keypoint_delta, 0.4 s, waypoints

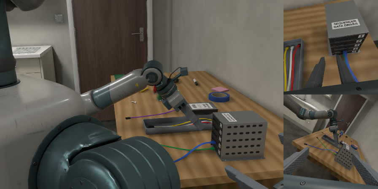R 234 295 505, -27 20 94, 88 -35 32, 128. L 198 410 933, 64 77 6, 9 1 -100, 33. Camera 496, -1 30 95, 100 2 0

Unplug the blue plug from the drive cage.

R500500500500500500500500500 L526534451497501499498502499
